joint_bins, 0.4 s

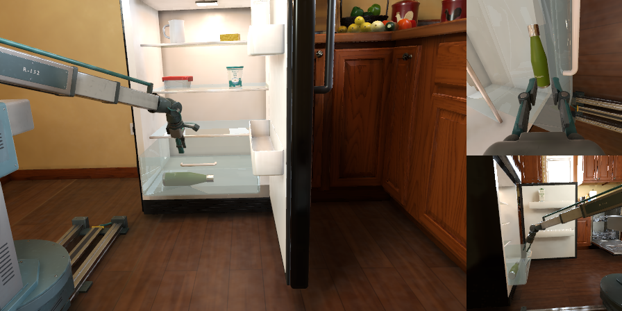R joints 34 73 148 177 14 -50 -125, 766 -438 414, 43 -6 -90, -89 10 -44, 27. Torso joints 362. Base. Camera -852 -754 812, 96 4 -26, 4 -100 -3

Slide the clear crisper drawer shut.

146 107 116 116 164 164 94 14 128 128 128 128
